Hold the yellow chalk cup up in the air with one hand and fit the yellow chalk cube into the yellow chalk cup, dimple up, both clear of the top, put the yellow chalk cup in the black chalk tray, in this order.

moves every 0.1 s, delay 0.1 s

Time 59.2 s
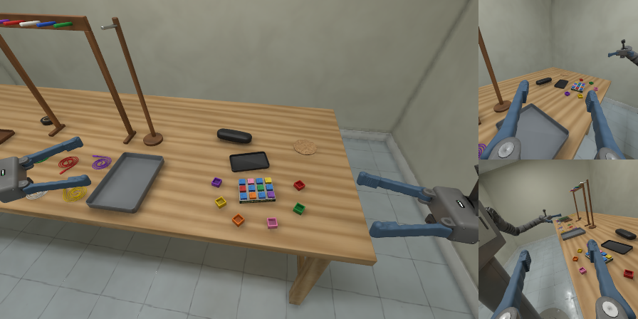C544 R563593318403507524524513596124e616629230 L402601355585507552550515415124e363602240

hold
Le495492499
Le488478497
Le482465497
Le479458498
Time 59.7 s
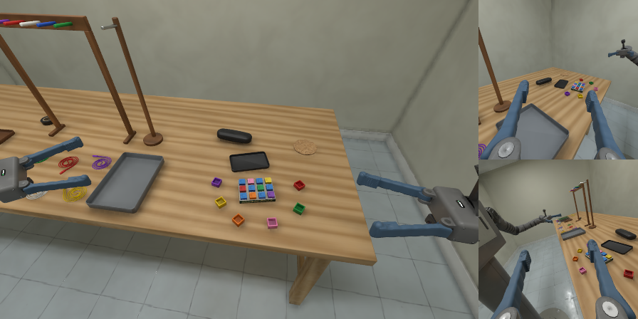C544 R563593318403507524524513596124e616629230 L402601355585507551550515415124e360597239

Le481455500
Le483454502
Le485455505
L500500500e487455507
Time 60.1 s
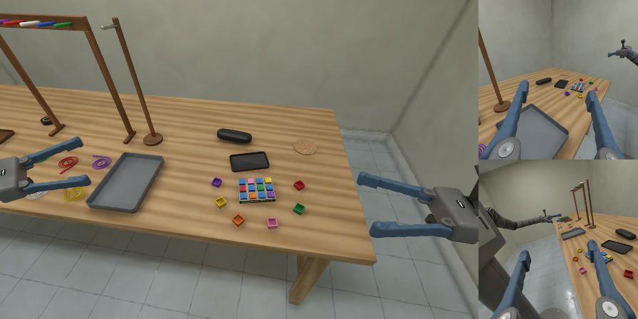C544 R563593318403507524524514596124e616629230 L402601355586507551550515415124e354583239

Le490457509
R497504505499501499460 L506503501499498501460e492459508
R490513518498503495460 L522512503496493502460e494465502
R482523531497505491460 L539521504493488503460e497482493
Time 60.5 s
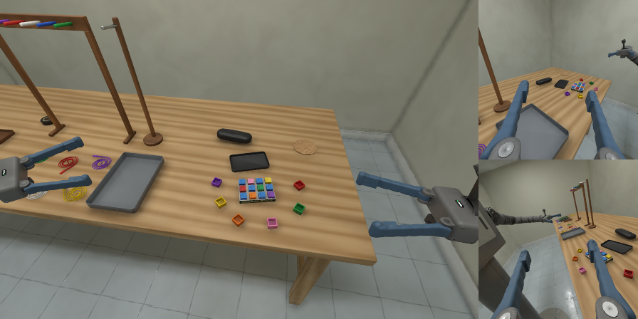C544 R562594319403508525526514596122e616629231 L404602355584508553552514416124e351569242

R477531540496506488460 L551528505491484504500e499498489
R475534544495507487460 L556530505490482505460
R474535545494508487464 L557530506490481505473
R474534545494508487500 L556529506490482505500
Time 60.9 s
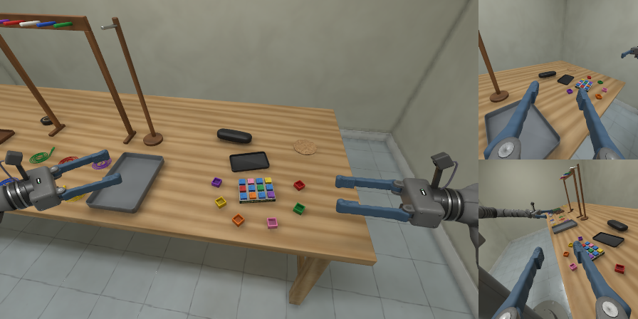C544 R555604333407522530533515593046e617629240 L421611357573518566566509425084e351570239

R475533543495508487500e495501531 L554527506491483505500
R477531541496508488500 L551525505492483505500
R477532542496508488500 L552525505491483505500e510529528
R476533543495508487500 L554526505491482505500e517544533
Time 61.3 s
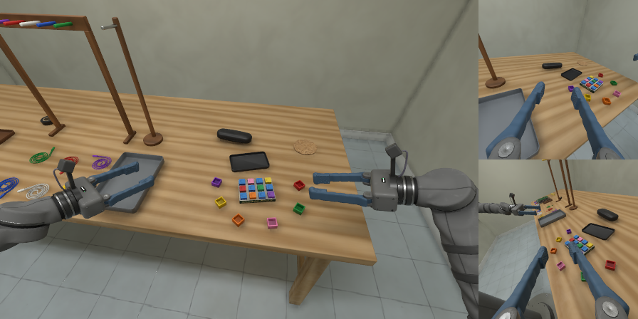C544 R547615346414536535542515589046e615629250 L438620359558528577579506438060e353577245

R475534545495508487500 L557529504489483505500e527561536
R475534546495508486500 L559531503489483506500e539573539
R474534546495508486500 L559530503489483506500
R474535546495508486500 L558530503490482506500
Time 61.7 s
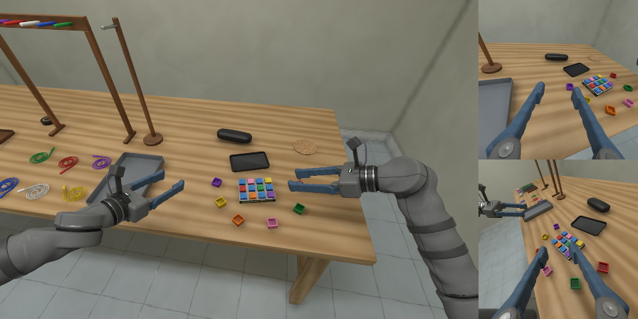C544 R538626361423550539551513585046e611628263 L456630361541540582589504454060e363599257

R474535546495508487500e475497542 L557529504490482506500
R475534545495508487500e471497542 L557529503490482505500
R475533544495508487500 L555528503490482505500
R477531541495508487500 L552527503491483505500
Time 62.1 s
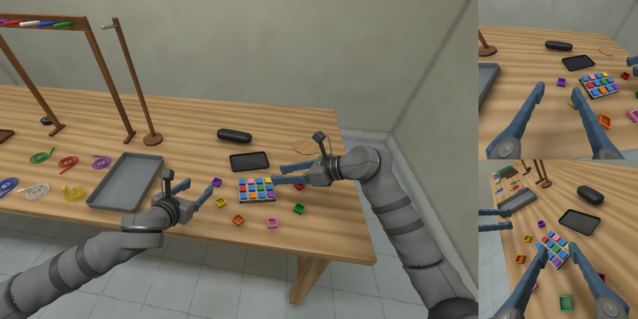C544 R530637375434563541559510580046e602627276 L475639362522551583596505472060e389623268

R482524532497506490500e484489531 L540520502493487504500
R488516521498504493500e493489521 L527513501495491503500
Re500492511 L513506500
hold
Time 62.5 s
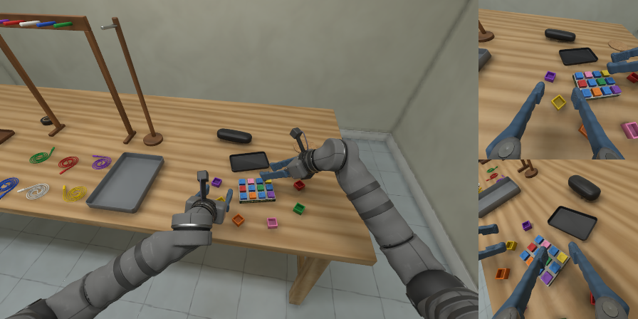C544 R525643383442570542564507576046e598624285 L486645363510557582598507483060e409633272

R499501502500501499500
hold
hold
R500500500
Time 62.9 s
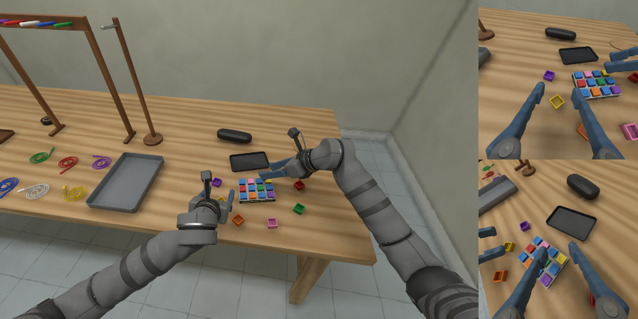C544 R525643384443570543565507576046e598623285 L486645363510557581598507484060e410634272

R500502499500500500485 L500504500500500500491
R500508499 L499512500
R501513499500501501500 L499521500
R501516499 L499526500
R501515500 L500525499
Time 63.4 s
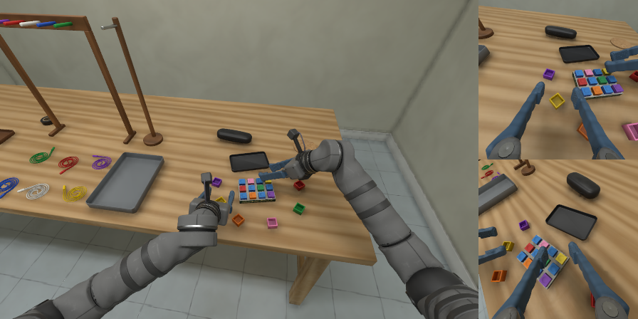C544 R525646384443570543565507576043e598625284 L486649363509557581598507484060e409634271

R501511500 L500518499
R500507500 L500511500
L500505500
hold
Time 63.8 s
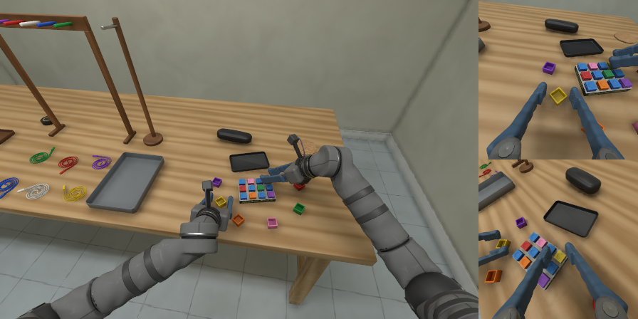C544 R525649384443570543565507575031e597626283 L486654363509557582598507484051e408634270

hold
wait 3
R500503500
R500506500 L501499499
R500509500
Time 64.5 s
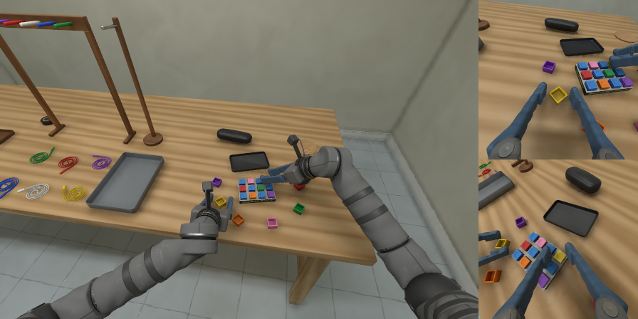C544 R525650384443570543565507575031e597626283 L486655363510557581598507484051e408634270

R500508501
R500506501
hold
hold
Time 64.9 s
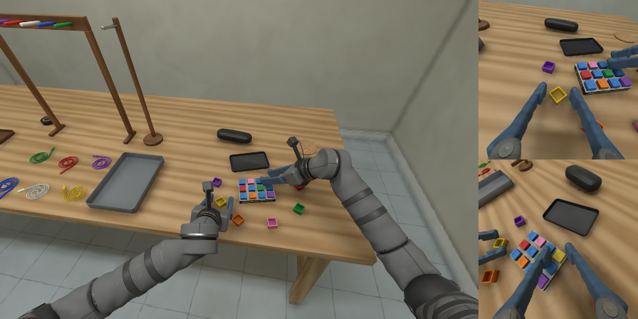C544 R525651384442569543565507575031e597626282 L486655362510557581598507484051e408634270

R500504500500500499487 L500500501500500500460
L500500501500500500460
L500500501500500500460
hold
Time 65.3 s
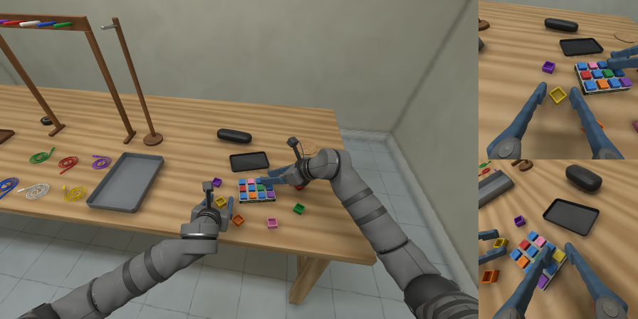C544 R525651384442569543565507575028e597626282 L486654363510557581598507484051e408634270

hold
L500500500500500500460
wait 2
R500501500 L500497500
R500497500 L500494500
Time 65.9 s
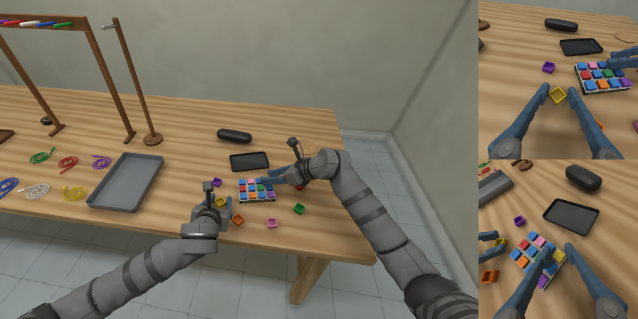C544 R525651384442569543565507575028e597626282 L486654362510557581598507484040e408634270

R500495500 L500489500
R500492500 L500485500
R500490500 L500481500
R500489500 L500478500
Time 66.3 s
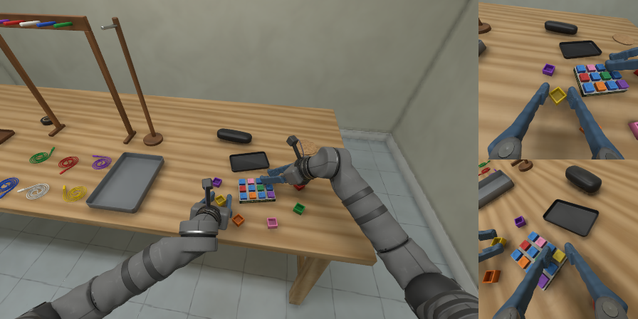C544 R525649384443570543565507575028e598625283 L486650362510557581598507484040e408634271

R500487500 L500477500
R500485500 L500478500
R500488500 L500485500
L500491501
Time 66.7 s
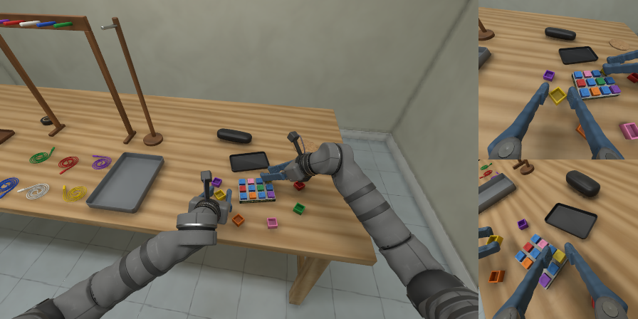C544 R525645384443570543565507575028e599624284 L486643362510557581598507483040e410633272

hold
hold
hold
hold
R491487501 L511495510500507500500
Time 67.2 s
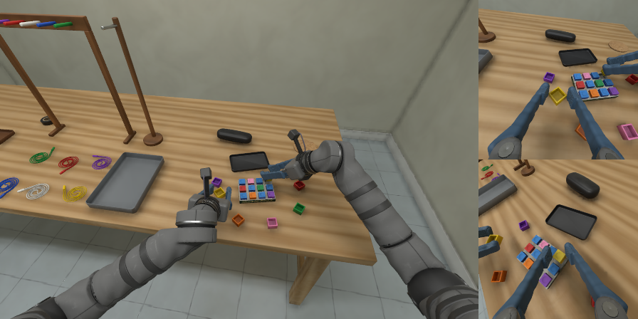C544 R525645384443570543565507575028e599624285 L486642363510557581598507484040e410633273

R482473501e501487517 L522491520500514500500
R474461502500499500500 L530486530500520500500
R472458502 L533485532500522500500
R471458501500498501500e498476528 L533484533500523500500
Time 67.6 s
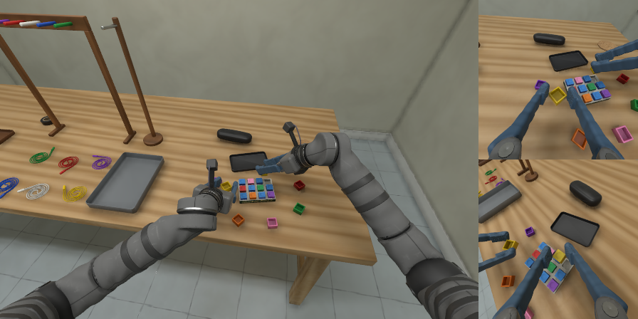C544 R519635384443570543565507576028e598619291 L494639370523557579594508467040e408627282

R471458501e497475528 L534484532500523500500e495470538
R472458501500498501500 L534484533500523500500e498469537
R474463501 L533484531500522499500e501469535
R479478501 L525487524500517499500e501475527
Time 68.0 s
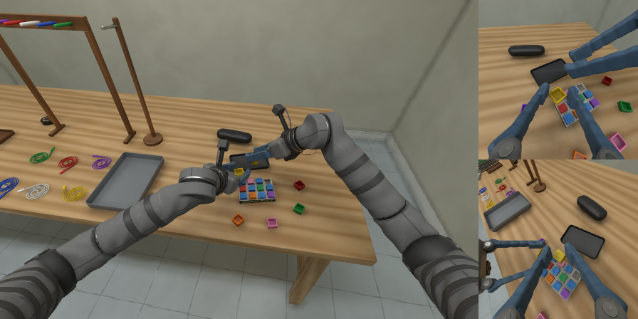C544 R509622385442569542564507577028e596612300 L505634381541557571583508445040e408618294

R486495501500499501500 L515491515500511499500
R493510500
R497517500
R499515500
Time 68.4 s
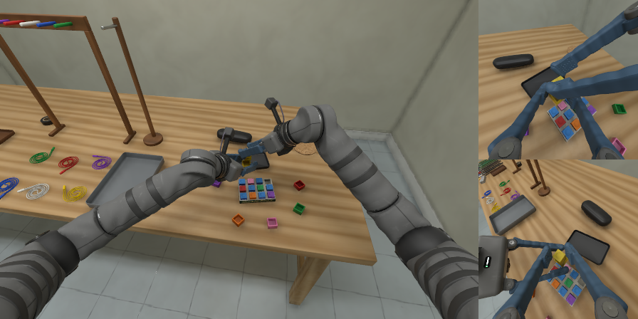C544 R506622385441569541563508577028e594612301 L508632384548557567578507438040e408614298

R500510500
hold
R500502500
hold
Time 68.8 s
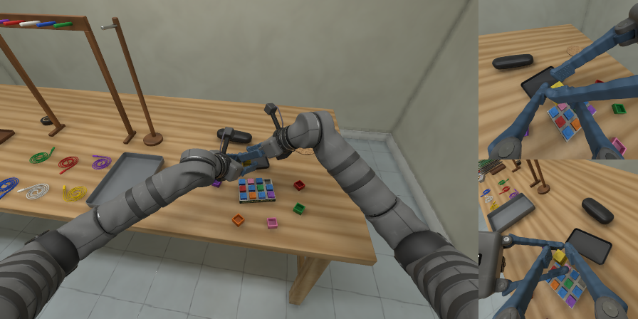C544 R506624385441569542563508577028e594613299 L508632384548557567578507438040e408614298

hold
R499502499
R499504499
R499505499
R500505500
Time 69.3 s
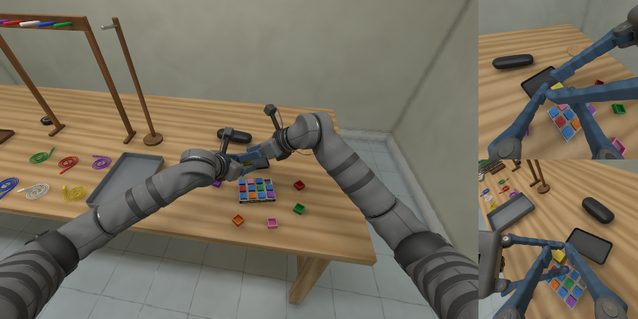C544 R506625385441569542563508577028e594614299 L508632384548557567578507438040e408614298

R500506500
R500505500
R500504500
hold
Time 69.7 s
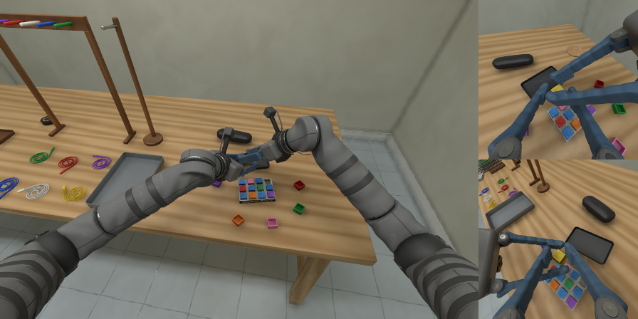C544 R506627385441569542563508577028e594614298 L508632384548557567578507438040e408614298

hold
hold
R500502500
R500504500
R500506500
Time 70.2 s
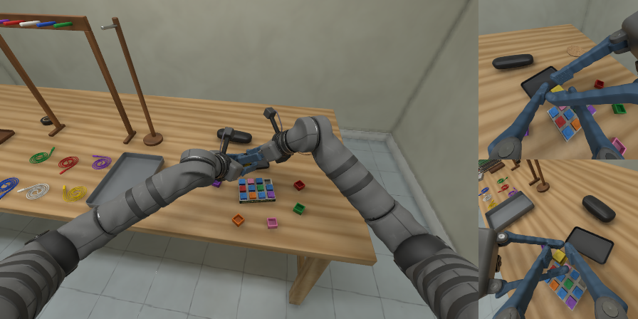C544 R506628385441569542563508577028e594615298 L508632384548557567578507438040e408614298

R500507500
hold
hold
hold
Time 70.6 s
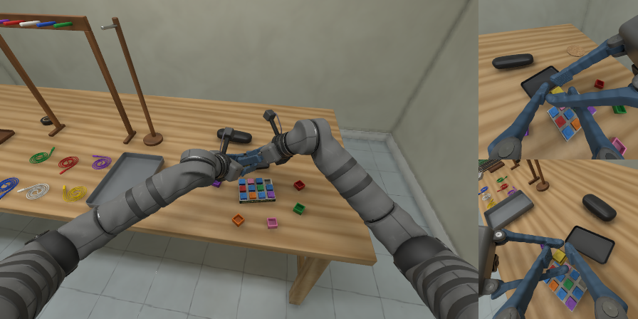C544 R506629385441569542563508577028e594615298 L508633384548557566578507438040e408614298

hold
R500502500500500500510
R500501500500500500508
hold
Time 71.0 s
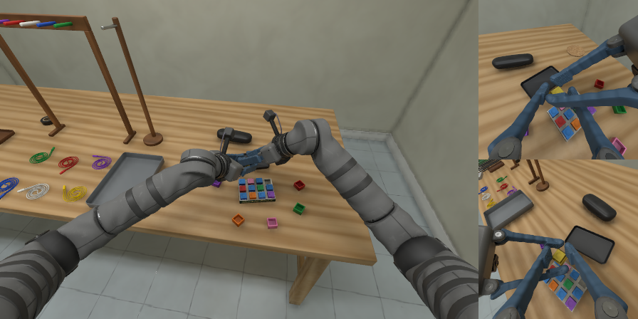C544 R506629385441569542563507577029e594615298 L509632384548557566578507438040e408614298

hold
L500500500
hold
R500496500
R500488500
R502479498 L500500502
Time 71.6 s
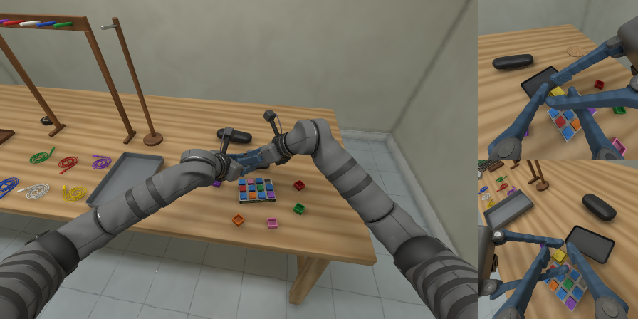C544 R506628385441569542563508577036e594615298 L509632384548557567578507438040e408614298

R506471496 L501502505
R514466491 L503507518
R524463487e522485501 L505514537
R536467484499500500523e529486494 L507519554
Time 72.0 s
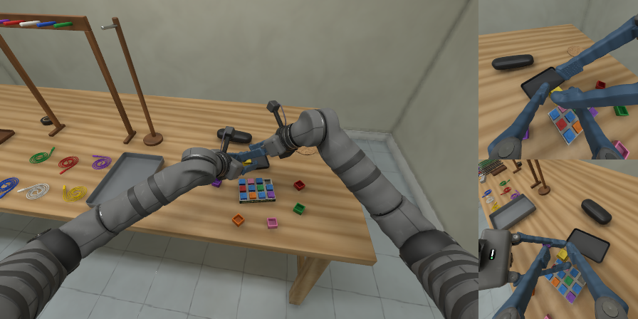C544 R509618382441569542563507577036e598611300 L509634389548557566578507437040e410613300

R547476484e535490486 L507523564
R555487484 L507527559500500500500
R559494485 L505534546
R561497486 L503532529
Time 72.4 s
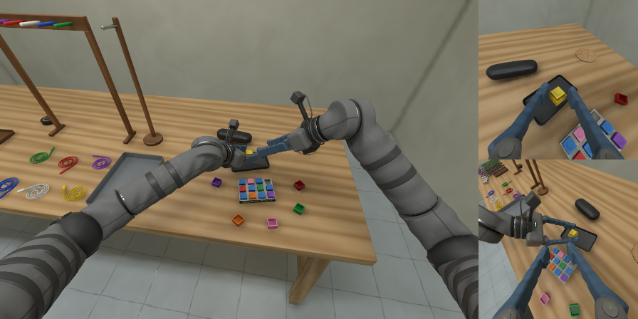C544 R525612377441569542563508577055e610608294 L512643408548558566577507437040e420609308

R561498486 L500523515
R551499488e531494473
R532499492
L500501500
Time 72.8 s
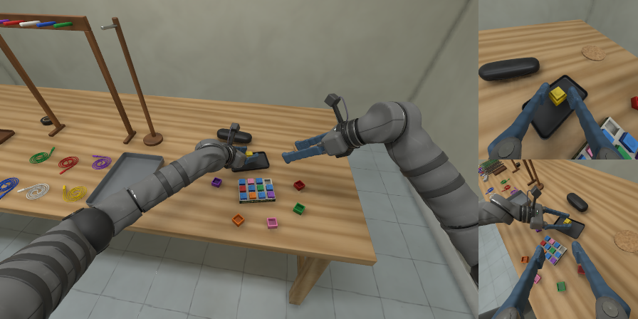C544 R542612373441569542563508577059e621606284 L512648412548557566578507437040e422609308

hold
R501500500500500499500
hold
hold
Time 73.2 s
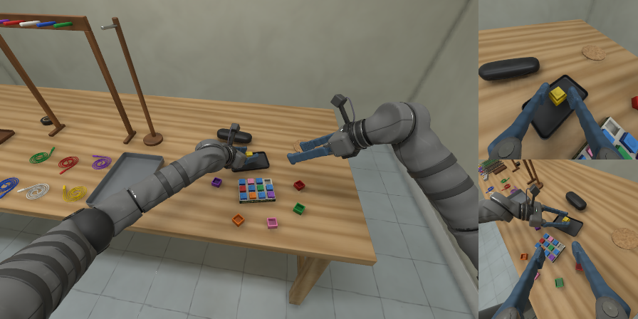C544 R543612373441569541563508577059e622606284 L512648412548557566578507437040e423609308

L500508500
L500515500500500499500
L500518500
L499513500e504507496
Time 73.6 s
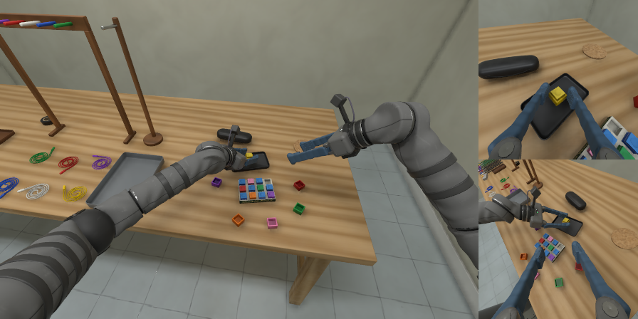C544 R543612373441569541563507577059e622606284 L512652412548557566578507437040e423610308

hold
hold
L500501500
hold
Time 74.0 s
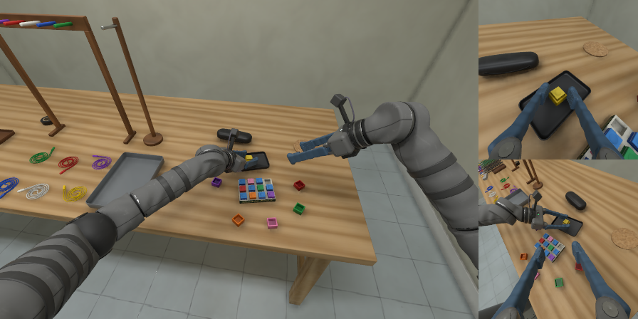C544 R543612373441569541563507577059e622606284 L512653412549557566578506437040e424611307

hold
hold
L500501500499500500510
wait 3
L499498500
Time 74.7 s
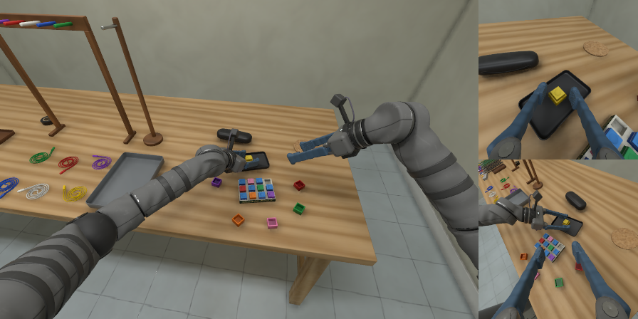C544 R543612373441569541563507577059e622606284 L512654412549557566578506437050e424611307

L498488498
L495477495
L491467490
L486463486
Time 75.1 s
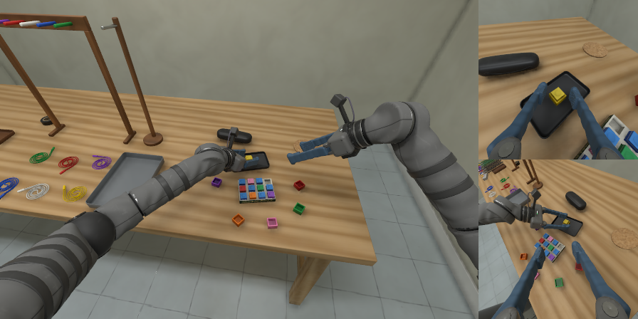C544 R543612373441569541563508577059e622606284 L511649411549557566578506438050e421610307

L480460482
L474459478e465492492
L470459476
L470461475
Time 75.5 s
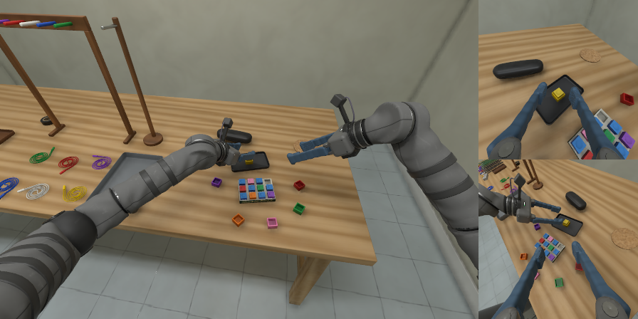C544 R543612373441569541563508577059e622606284 L504637405548557566578506438050e410607305

L478472482
L488484490
hold
hold
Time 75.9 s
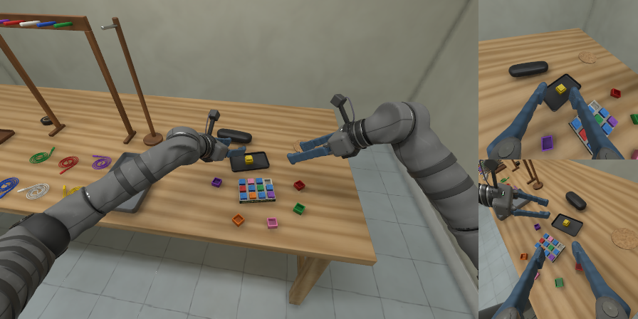C544 R543612373441569541563508577059e622606284 L498628399548557566578506438050e403605303

hold
hold
hold
hold
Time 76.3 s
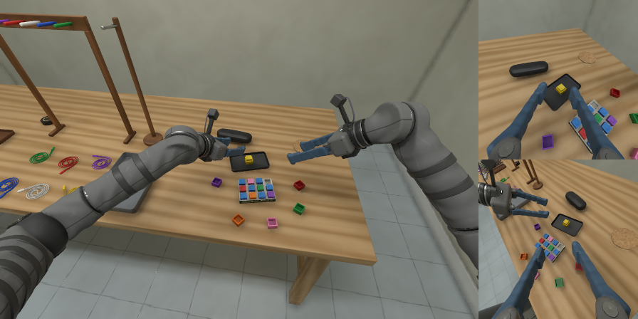C544 R543612373441569541563507577059e622606284 L498628399549557566578506437050e403605303

hold
hold
hold
hold
